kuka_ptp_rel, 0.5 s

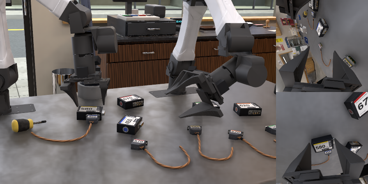R joints 63 -3 126 51 98 85, 164 -52 38, 17 4 -99, 38 92 10, 75. L joints 5 17 113 44 31 -4, 344 132 76, -2 -86 -51, 20 50 -84, 75. Camera 1070 -301 385, -87 38 -32, 39 92 3

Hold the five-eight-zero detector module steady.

R: PTP_REL {A1 0.22, A2 5.29, A3 -3.29, A4 2.36, A5 0.41, A6 0.35}
